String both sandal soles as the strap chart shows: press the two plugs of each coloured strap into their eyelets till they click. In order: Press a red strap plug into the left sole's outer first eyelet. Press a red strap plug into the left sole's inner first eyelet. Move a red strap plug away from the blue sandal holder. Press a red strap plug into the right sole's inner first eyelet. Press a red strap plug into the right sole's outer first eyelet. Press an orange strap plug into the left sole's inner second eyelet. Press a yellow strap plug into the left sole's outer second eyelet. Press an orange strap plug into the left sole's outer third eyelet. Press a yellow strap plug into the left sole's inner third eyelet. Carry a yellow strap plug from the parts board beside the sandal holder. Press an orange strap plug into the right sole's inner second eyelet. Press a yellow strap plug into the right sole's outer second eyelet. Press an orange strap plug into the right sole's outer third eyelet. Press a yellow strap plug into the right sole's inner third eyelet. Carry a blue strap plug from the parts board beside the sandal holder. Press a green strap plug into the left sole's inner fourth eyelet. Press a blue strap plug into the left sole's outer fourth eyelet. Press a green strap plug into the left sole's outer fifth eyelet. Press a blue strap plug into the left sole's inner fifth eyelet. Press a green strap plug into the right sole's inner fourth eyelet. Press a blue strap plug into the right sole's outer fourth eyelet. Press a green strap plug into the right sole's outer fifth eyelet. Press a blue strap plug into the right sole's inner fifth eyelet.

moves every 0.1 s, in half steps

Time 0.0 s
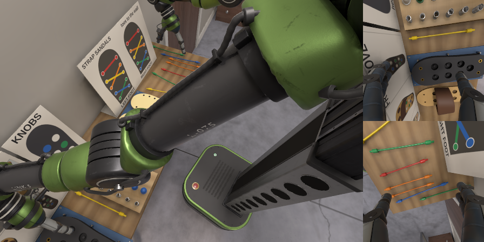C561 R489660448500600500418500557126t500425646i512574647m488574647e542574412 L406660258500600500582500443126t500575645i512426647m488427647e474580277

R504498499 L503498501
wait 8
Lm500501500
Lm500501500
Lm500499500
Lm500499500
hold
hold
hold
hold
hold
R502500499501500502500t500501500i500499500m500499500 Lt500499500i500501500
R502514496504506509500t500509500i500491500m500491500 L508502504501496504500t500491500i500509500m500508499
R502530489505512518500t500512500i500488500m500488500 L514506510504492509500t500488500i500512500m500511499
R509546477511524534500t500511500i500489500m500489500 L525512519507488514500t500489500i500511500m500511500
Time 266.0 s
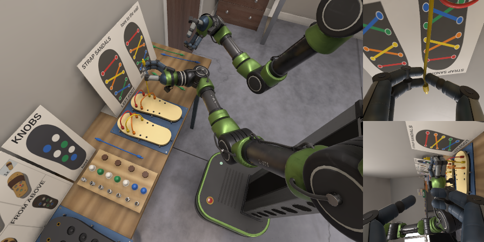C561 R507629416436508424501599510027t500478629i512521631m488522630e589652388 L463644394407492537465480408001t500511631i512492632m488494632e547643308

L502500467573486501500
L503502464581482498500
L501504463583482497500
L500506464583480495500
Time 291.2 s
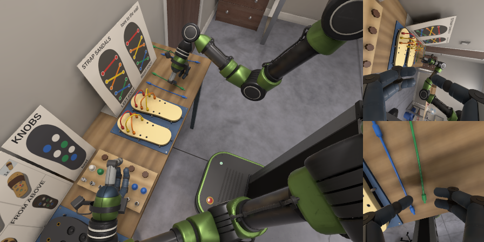C561 R499681408498600498560503580037t500473629i512526630m488527630e580652380 L460631289505534594503406534027t500523629i512478631m488479631e536652254

R503510501494508494500
R500510500496508493500
R500508500
hold
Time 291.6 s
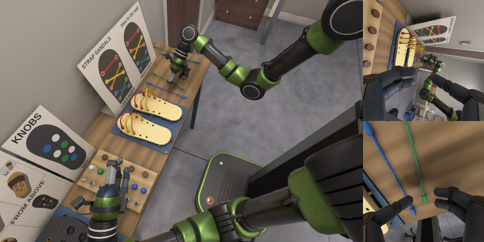C561 R499683408502600494564503577037t500473629i512526630m488527630e579651380 L460631289505534594503406534027t500523629i512478631m488479631e536652254

hold
hold
R506516494498504501500t500504500i500496500m500496500
R508534490498508501500t500505500i500495500m500495500
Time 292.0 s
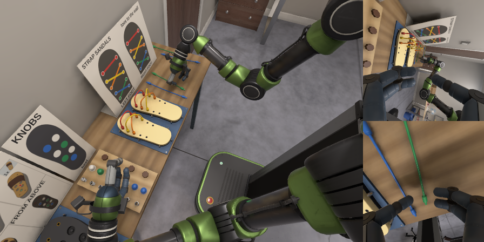C561 R499684408502600494565504576034t500474629i512525630m488525630e580651380 L460631289505534594503406534027t500523629i512478631m488479631e536652254

R508544490i500495500m500495500
R504542495t500505500i500495500m500495500
R502532499t500505500i500495500m500495500
R500522500t500505500i500495500m500495500
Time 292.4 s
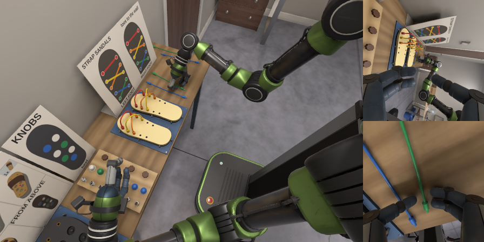C561 R499691407501600493567504574022t500481629i512519630m488519630e582652378 L460631289505534594503406534027t500523629i512478631m488479631e536652254

Rt500505500i500495500m500495500
Rt500505500i500495500m500495500
Rm500495500
Rt500504500i500496500m500495500
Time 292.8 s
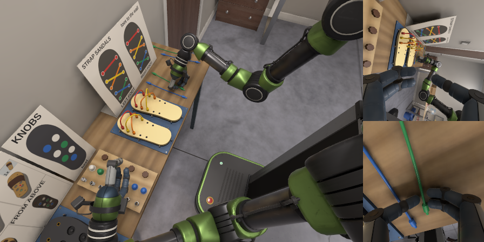C561 R499691407501600494567504574012t500485629i512514630m488514630e582652378 L460631289505534594503406534027t500523629i512478631m488479631e536652254

Rt500504501i500496501m500495500
Rt500504501i500496501m500495500
R504496499t500504501i500496501m500495500
R506490501t500504500i500495500m500495500
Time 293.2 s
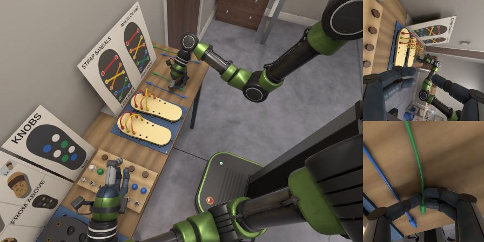C561 R499691407501600494567504574002t500490630i512510631m488509631e582652378 L460631289505534594503406534027t500523629i512478631m488479631e536652254

R506476501t500505500i500495500m500498500
R503462501t500506500i500494500m500501500
R500448500t500501499i500494499m500501499
R500444500i500493499
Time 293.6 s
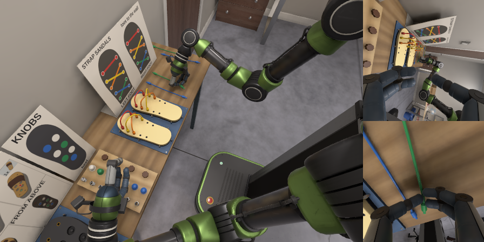C561 R499685407501600494567504574001t500491631i512507632m488510631e582652379 L460630289505534594503406534027t500523629i512478631m488479631e536652254

R503458501t500504497i500497497m500496498
R503476501t500507496i500497497m500495498
Rt500507497m500496499
hold
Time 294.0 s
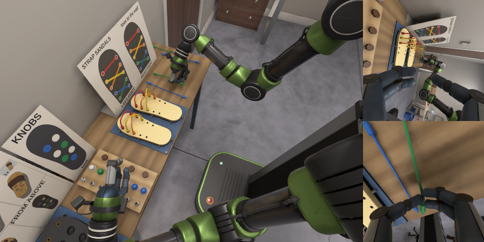C561 R499681407501600494567504574000t500491630i512507632m488508631e580652379 L460631289505534594503406534027t500523629i512478631m488479631e536652254

hold
hold
R496484491504496509500
R488470479507492522500
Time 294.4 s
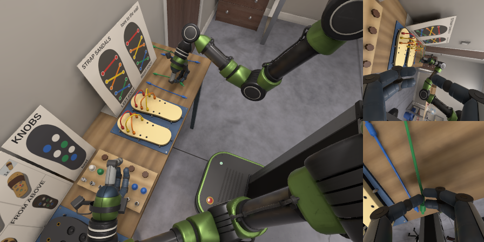C561 R499680407500600494567504574000t500491631i512507632m488508631e580652379 L460631289505534594503406534027t500523629i512478631m488479631e536652254

R475468456515486540500
R466476439522480555500
R459482424528474566500
R454480418530472569500t500506496i500495497m500496498
